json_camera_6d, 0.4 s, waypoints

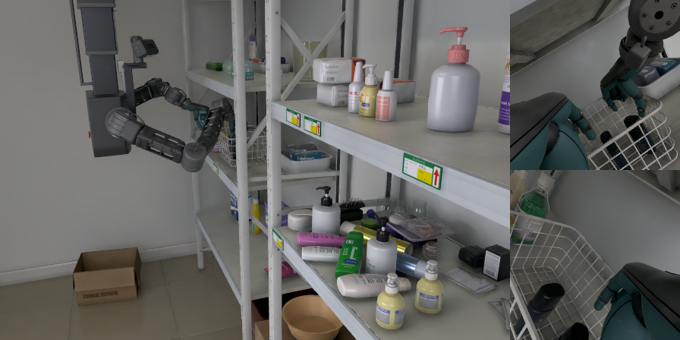R -77 -170 2273, 16 90 40, 63 -41 66, 38, tips 15 10 125, 15 83 126, 6 44 74, -10 41 66. L -244 -233 2299, 35 90 25, -92 38 -10, 38, tips 15 -10 125, 15 -83 125, 6 -43 74, -10 -40 66. Base. Camera 637, -2 -96 -29
{"right": {"position": [-0.077, -0.170, 2.273], "rotation": [-0.758, -0.150, 0.635, 0.632, -0.408, 0.659], "gripper": 0.038, "thumb": [0.015, 0.010, 0.125], "index": [0.015, 0.083, 0.126], "middle": [0.006, 0.044, 0.074], "ring": [-0.010, 0.041, 0.066]}, "left": {"position": [-0.244, -0.233, 2.299], "rotation": [0.182, 0.192, -0.964, -0.919, 0.382, -0.097], "gripper": 0.038, "thumb": [0.015, -0.010, 0.125], "index": [0.015, -0.083, 0.125], "middle": [0.006, -0.043, 0.074], "ring": [-0.010, -0.040, 0.066]}, "base": [0.000, 0.000, 0.000]}

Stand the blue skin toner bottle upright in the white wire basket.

{"right": {"position": [-0.120, -0.210, 2.235], "rotation": [-0.744, -0.139, 0.653, 0.588, -0.599, 0.543], "gripper": 0.038, "thumb": [0.015, 0.010, 0.125], "index": [0.015, 0.084, 0.126], "middle": [0.006, 0.043, 0.074], "ring": [-0.010, 0.041, 0.066]}, "left": {"position": [-0.244, -0.233, 2.298], "rotation": [0.182, 0.192, -0.964, -0.919, 0.382, -0.098], "gripper": 0.038, "thumb": [0.015, -0.010, 0.125], "index": [0.015, -0.084, 0.125], "middle": [0.006, -0.043, 0.074], "ring": [-0.010, -0.040, 0.066]}, "base": [0.000, 0.000, 0.000]}
